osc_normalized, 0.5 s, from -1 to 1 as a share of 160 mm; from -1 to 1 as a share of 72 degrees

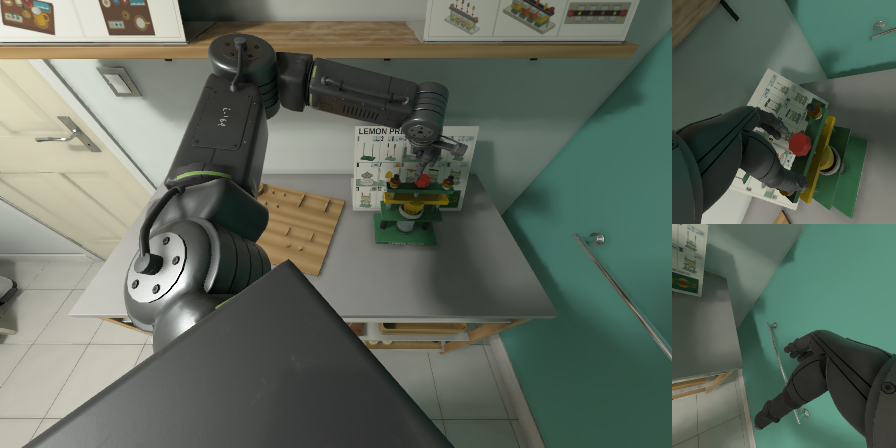R 520 -229 406, 0 0 -100, 100 0 0, 81, tips 13 -10 103, 18 89 104, 3 90 105, -11 90 102, -24 88 86. L 572 247 301, 0 0 -100, -98 -18 0, 61, tips 13 -3 105, 20 -76 106, 5 -76 106, -8 -34 54, -18 -33 49. Base. Head 48 52. Camera 104 56 661, 41 46 -79, 74 -67 0

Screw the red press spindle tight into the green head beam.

[-0.002, 0.000, 0.001, 0.000, 0.000, 0.000, -1.00, 0.000, 0.000, 0.000, 0.000, 0.000, 0.000, 0.000, 0.000, 0.000, 0.000, 0.000, 0.000, 0.000, 0.000, 0.000, -0.330, -0.071, 0.144, -0.001, 0.000, 0.103, -1.00, 0.000, 0.045, -0.006, 0.000, -0.046, -0.006, 0.000, -0.050, 0.001, 0.000, 0.001, 0.008, -0.003, 0.001, 0.007, 0.000, 0.000, 0.000, 0.000, 0.000]
